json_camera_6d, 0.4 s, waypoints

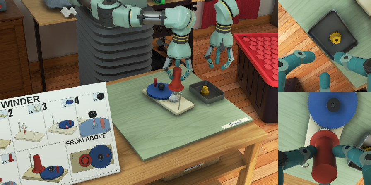R 147 -68 1517, -3 83 55, 91 -21 37, 29, tips 0 -22 145, 19 11 145, -20 12 146. L 319 -117 1582, -3 83 56, -93 17 -31, 35, tips 0 26 146, 23 -13 147, -22 -13 146. Base. Camera 925, 3 -83 -55
{"right": {"position": [0.147, -0.068, 1.517], "rotation": [-0.423, -0.510, 0.749, 0.905, -0.211, 0.368], "gripper": 0.029, "thumb": [0.000, -0.022, 0.145], "index": [0.019, 0.011, 0.145], "middle": [-0.020, 0.012, 0.146]}, "left": {"position": [0.319, -0.117, 1.582], "rotation": [0.355, 0.528, -0.771, -0.934, 0.173, -0.312], "gripper": 0.035, "thumb": [0.000, 0.026, 0.146], "index": [0.023, -0.013, 0.147], "middle": [-0.022, -0.013, 0.146]}, "base": [0.000, 0.000, 0.000]}

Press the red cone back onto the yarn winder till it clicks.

{"right": {"position": [0.145, -0.068, 1.516], "rotation": [-0.423, -0.510, 0.749, 0.906, -0.210, 0.368], "gripper": 0.015, "thumb": [0.000, -0.012, 0.141], "index": [-0.001, 0.003, 0.134], "middle": [-0.001, 0.003, 0.136]}, "left": {"position": [0.318, -0.116, 1.580], "rotation": [0.357, 0.528, -0.770, -0.934, 0.173, -0.314], "gripper": 0.035, "thumb": [0.000, 0.025, 0.146], "index": [0.023, -0.013, 0.147], "middle": [-0.022, -0.013, 0.146]}, "base": [0.000, 0.000, 0.000]}
